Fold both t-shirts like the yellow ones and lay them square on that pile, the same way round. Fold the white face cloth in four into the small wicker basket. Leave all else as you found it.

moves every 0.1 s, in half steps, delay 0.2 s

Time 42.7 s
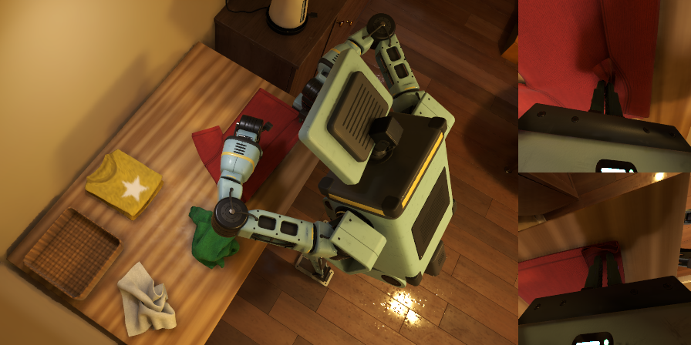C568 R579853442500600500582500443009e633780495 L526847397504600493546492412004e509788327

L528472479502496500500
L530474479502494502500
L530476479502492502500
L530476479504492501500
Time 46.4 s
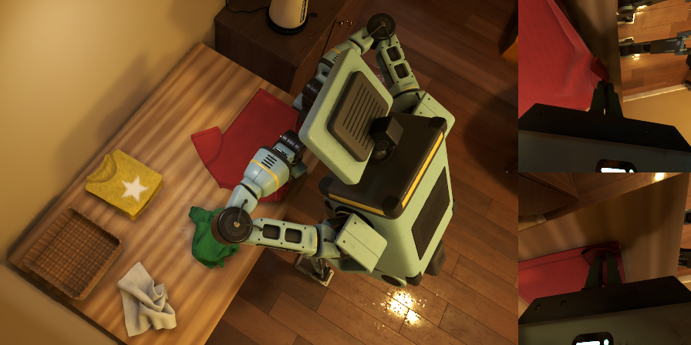C568 R579853442500600500582500443009e633780495 L560832376511599492558487420005e510776318

hold
hold
hold
hold
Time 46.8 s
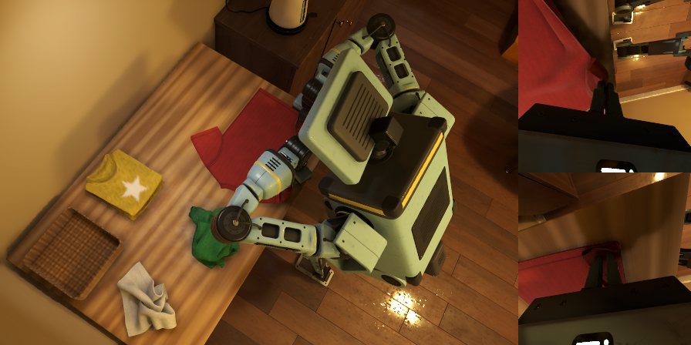C568 R579853442500600500582500443009e633780495 L564835374511599492558487420005e510778319

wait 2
L495508495498494500500
L490516490496488497500
L485518491496486497500
L483514495496486499500
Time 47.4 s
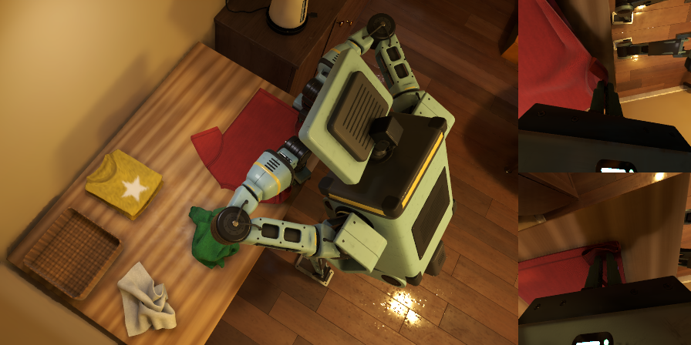C568 R579853442500600500582500443009e633780495 L563836373512599492561486422005e510778319

L482508499496484499500
L479506502496484499500
L477500506494486497500
L473494511493488497500
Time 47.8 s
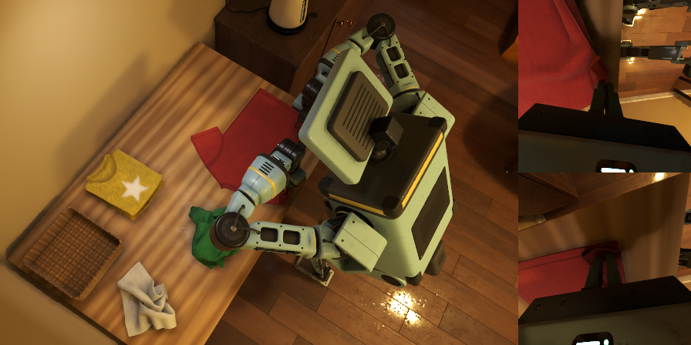C568 R579853442500600500582500443009e633780495 L560839372514599491569483430005e509780315

L468490518493488495500
L463488521495488495500e503494507
L461490521493488497500
L463492523493490497500
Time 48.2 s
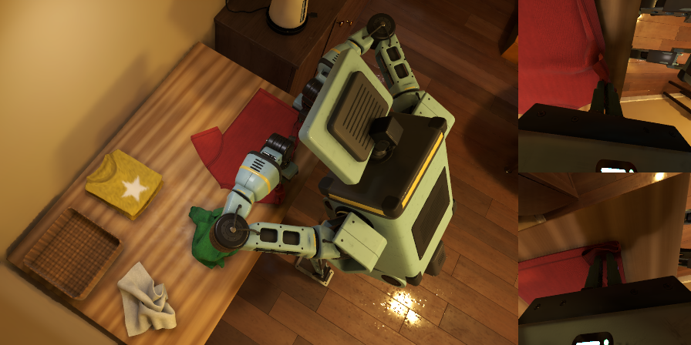C568 R579853442500600500582500443009e633780495 L553837376519597488575478437004e509781315

L467498522495490495500
L468502520495492495500
L470506519493492495500
L472508519493492495500
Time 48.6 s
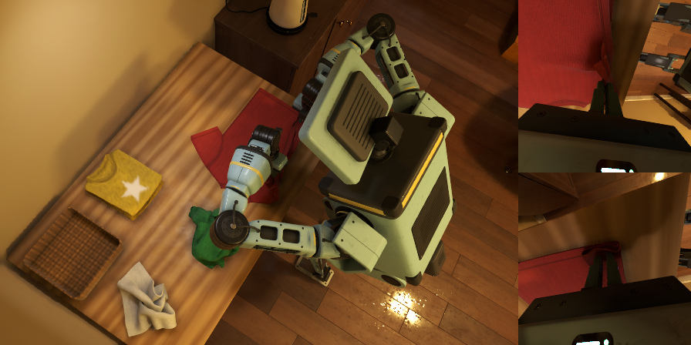C568 R579853442500600500582500443009e633780495 L546836380523596485579472445004e509781317

L472512519493492495500
L474516519493492497500
L474518517494492497500e501504518
L477518516495494495500
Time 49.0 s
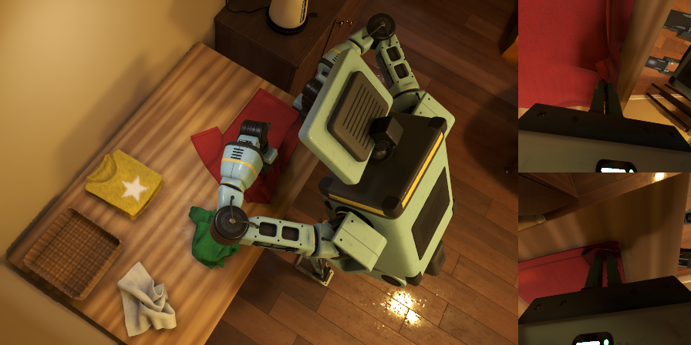C568 R579853442500600500582500443009e633780495 L540838385528594481580466451004e509784320

L486512511496496497500
hold
hold
hold
